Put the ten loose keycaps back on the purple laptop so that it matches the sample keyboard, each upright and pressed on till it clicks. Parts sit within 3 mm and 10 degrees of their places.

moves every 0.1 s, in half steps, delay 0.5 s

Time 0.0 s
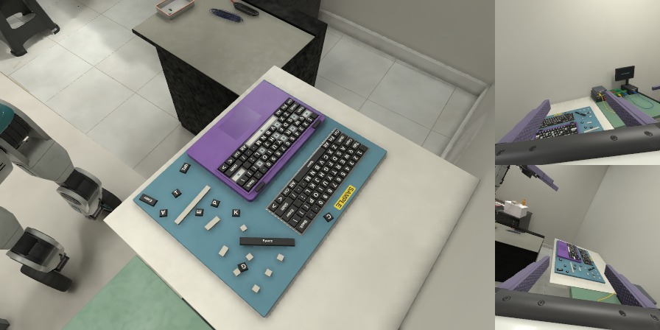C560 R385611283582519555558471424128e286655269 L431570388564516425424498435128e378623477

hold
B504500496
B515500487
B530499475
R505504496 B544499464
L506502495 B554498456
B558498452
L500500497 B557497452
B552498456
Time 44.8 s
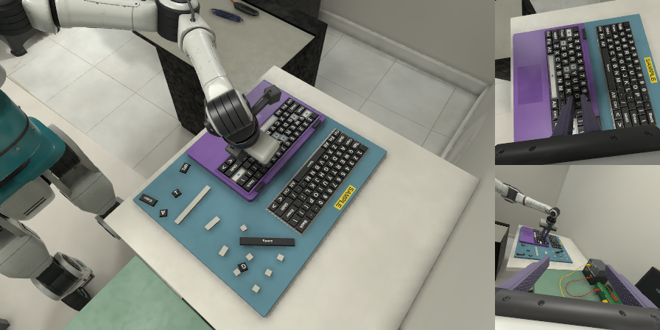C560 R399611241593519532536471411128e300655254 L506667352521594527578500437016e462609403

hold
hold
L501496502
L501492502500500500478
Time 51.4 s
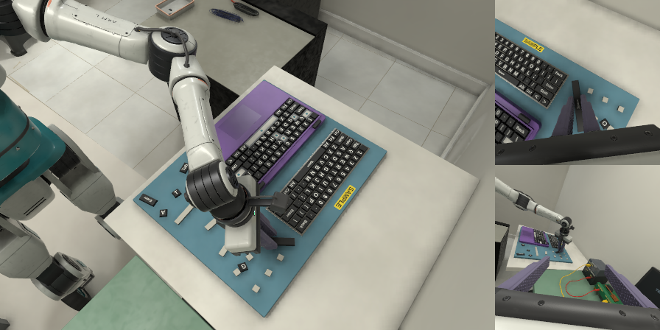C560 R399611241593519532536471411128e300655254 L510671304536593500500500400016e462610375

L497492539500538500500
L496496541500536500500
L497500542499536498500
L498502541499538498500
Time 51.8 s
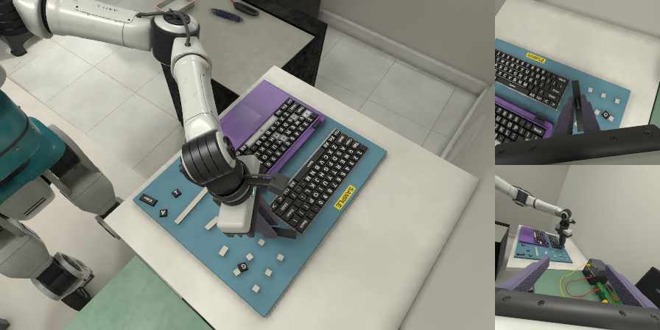C560 R399611241593519532536471411128e300655254 L510659307536593493482500402016e464606383

L498500541500538500500
L496500541500536500500
L497500542499536498500
L497500542499538498500
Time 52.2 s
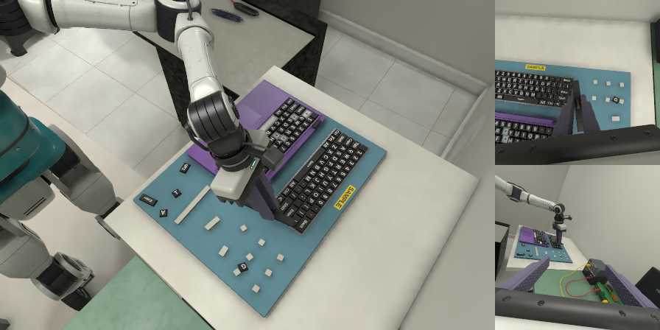C560 R399611241593519532536471411128e300655254 L510657315534593483455500411016e464604398

L497500542498538501500
L497500542498538501500
L497500542499536498500
L497500542499536498500
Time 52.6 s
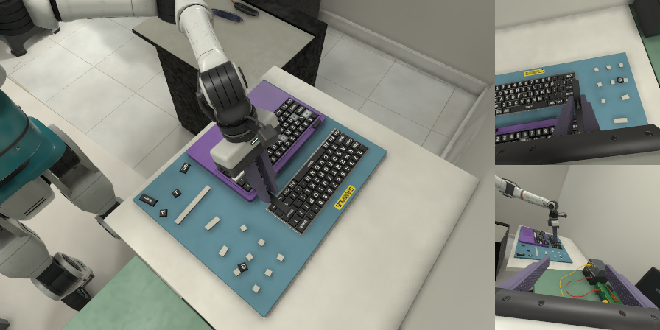C560 R399611241593519532536471411128e300655254 L509657324529592473432500427016e461603411

L495500544500538500500
L495502544498538501500
L495500544498538501500
L495500544500538500500
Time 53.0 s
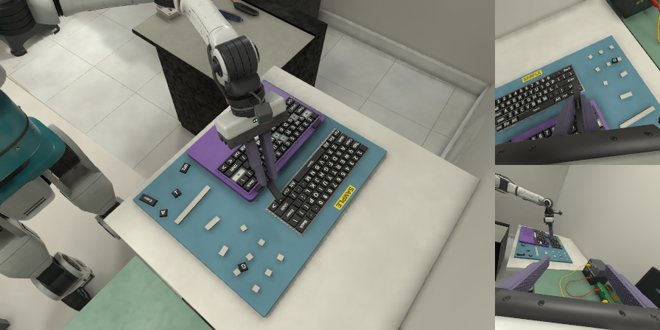C560 R399611241593519532536471411128e300655254 L508657334520592465414500449016e457601422

L495500544500538500500
L495500544497538500500
L497500545497538500500
L497502545500536500500
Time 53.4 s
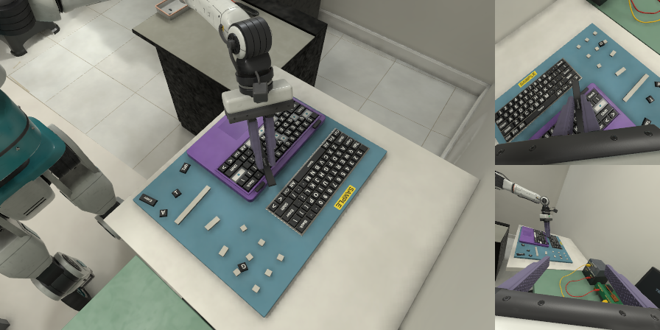C560 R399611241593519532536471411128e300655254 L508657342512591460404500472016e453599428

L495504544500536500500
L494506545498538501500
L495510546498538501500
L497518542500538500500
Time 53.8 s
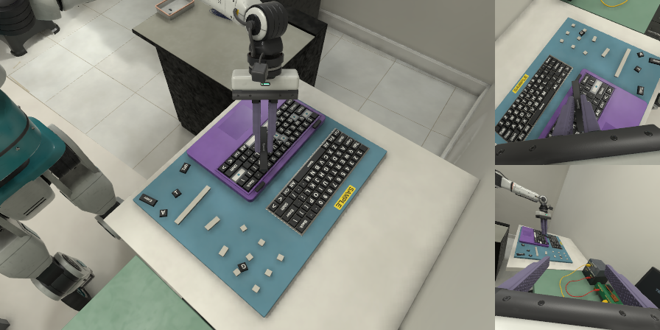C560 R399611241593519532536471411128e300655254 L507657353498590457400500504016e452599431

L496524538500538500500
L495528531500534500500
L497528524500530500500
L499520514501520502500
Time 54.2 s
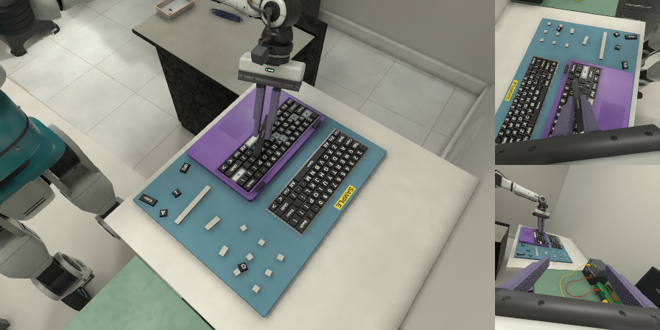C560 R398611241593519532536471411128e300655254 L506658363486590458405500531016e452599431

L501512504
L501506502500502500500
hold
hold
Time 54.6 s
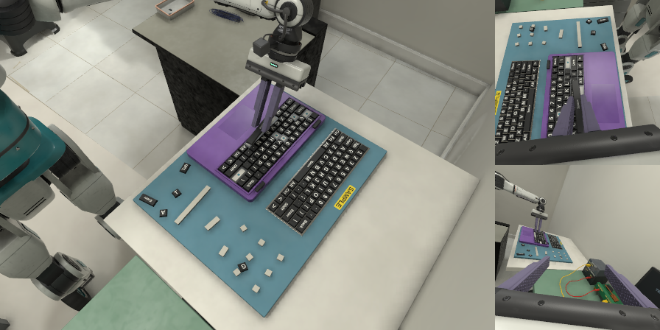C560 R399611241593519532536471411128e300655254 L505662371475589463417500556016e453601428

L500500500502500499500
hold
hold
L500502500
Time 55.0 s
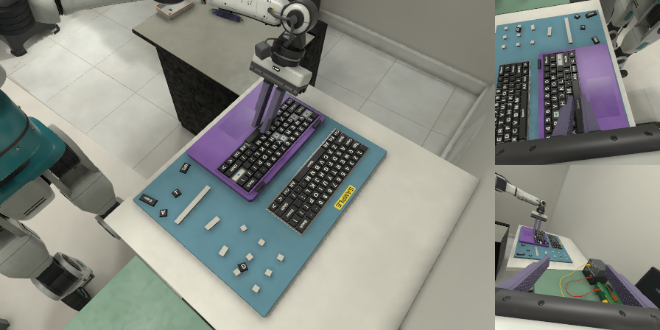C560 R399611241593519532536471411128e300655254 L505665373471589465423500563016e455602425

L499506498
L499508498
L500508500
hold
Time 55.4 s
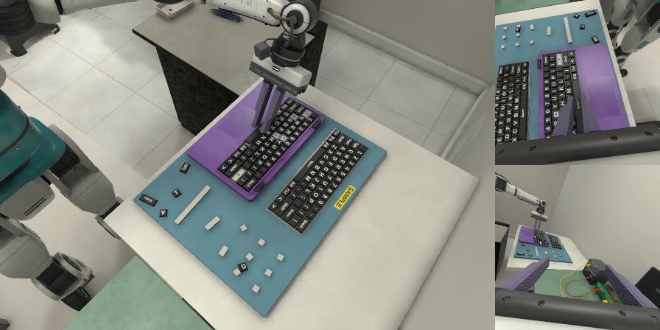C560 R399611241593519532536471411128e300655254 L505666373471589466423500564016e455602425

L500502500500500500506
hold
hold
hold
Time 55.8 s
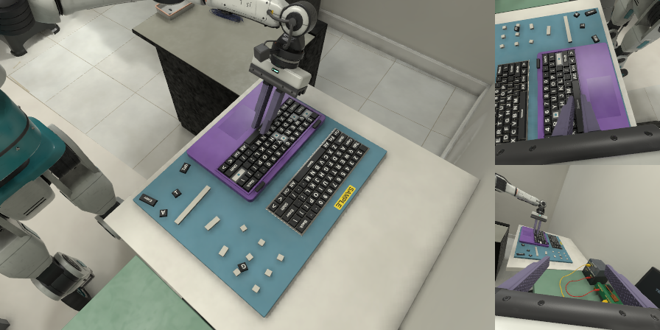C560 R399611241593519532536471411128e300655254 L505667373472589466423500564016e455603425

hold
hold
L500494500
L499490498500500500478
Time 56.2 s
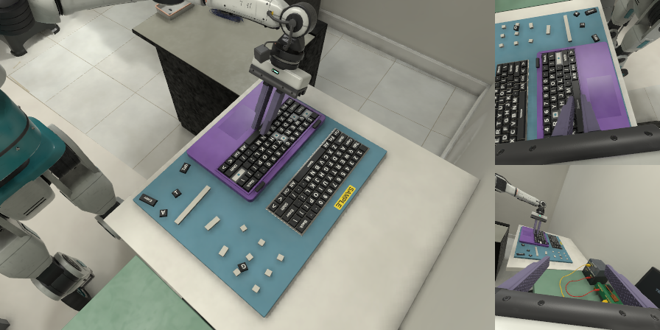C560 R399611241593519532536471411128e300655254 L505667373471589466423500564021e455603425

hold
hold
hold
hold
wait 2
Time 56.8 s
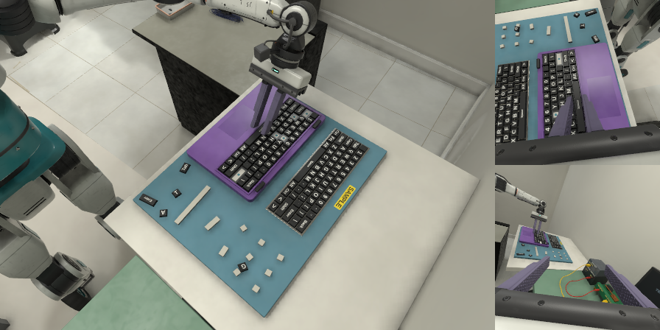C560 R399611241593519532536471411128e300655254 L504666372472589466423500564022e455602425

hold
hold
L500504500
L500506500
L500510500
